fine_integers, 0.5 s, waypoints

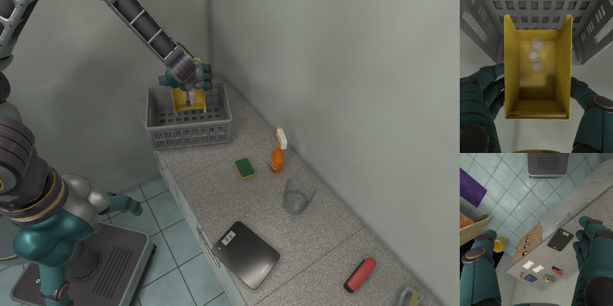R 609 -144 1357, 0 0 -100, 0 100 0, 202, tips 0 -119 232, 37 116 235, 0 116 235, -37 116 235. L 512 685 1188, -25 67 -70, -93 -37 -1, 142, tips 0 89 232, 37 -82 235, 0 -81 235, -37 -81 235. Camera 929 -270 1962, -13 60 -79, 97 23 2
60855,-14371,135672,7,-31410,39,20170,0,-11907,23206,3685,11639,23471,0,11639,23471,-3685,11639,23471,51157,68509,118783,-21106,14247,8739,14236,0,8936,23160,3685,-8171,23454,0,-8130,23455,-3685,-8093,23461

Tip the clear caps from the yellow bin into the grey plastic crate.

60859,-14390,135667,4,-31406,16,20170,0,-11900,23209,3685,11633,23473,0,11633,23473,-3685,11633,23473,53601,62384,117936,-17136,11704,12845,12749,0,5615,23167,3685,-6165,23460,0,-6180,23457,-3685,-6191,23461
